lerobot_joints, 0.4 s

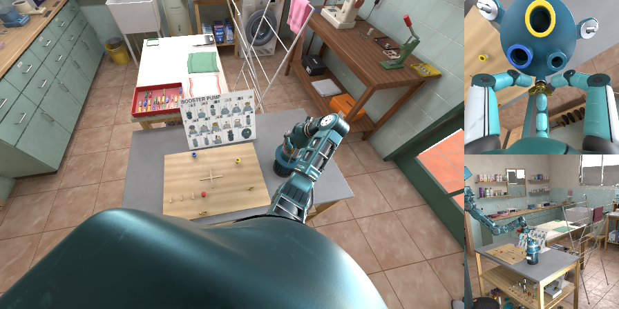R joints 1 37 80 38 -99 122, 589 55 259, 0 0 -100, -36 -93 0, 34, tips 0 -26 136, 22 13 136, -22 13 136. Torso joints 798. Base. Head 34 57. Camera 88 39 899, 45 31 -84, 56 -83 0
{"j1.pos": 1.4, "j2.pos": 37.2, "j3.pos": 80.0, "j4.pos": 37.8, "j5.pos": -98.8, "j6.pos": 122.1, "grip.pos": 23, "thumb_x.pos": 0.0, "thumb_y.pos": -25.6, "thumb_z.pos": 136.2, "index_x.pos": 21.7, "index_y.pos": 12.5, "index_z.pos": 136.1, "middle_x.pos": -21.8, "middle_y.pos": 12.6, "middle_z.pos": 136.3, "t1.pos": 797.9, "forward.pos": 0.0, "left.pos": 0.0, "turn_left.pos": 0.0, "pan.pos": 34.4, "tilt.pos": 57.2}

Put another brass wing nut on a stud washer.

{"j1.pos": -0.6, "j2.pos": 37.9, "j3.pos": 85.2, "j4.pos": 38.4, "j5.pos": -103.4, "j6.pos": 125.9, "grip.pos": 23, "thumb_x.pos": 0.0, "thumb_y.pos": -25.5, "thumb_z.pos": 136.2, "index_x.pos": 21.3, "index_y.pos": 12.1, "index_z.pos": 136.1, "middle_x.pos": -22.2, "middle_y.pos": 12.8, "middle_z.pos": 136.2, "t1.pos": 797.9, "forward.pos": 0.0, "left.pos": 0.0, "turn_left.pos": 0.0, "pan.pos": 34.3, "tilt.pos": 57.2}
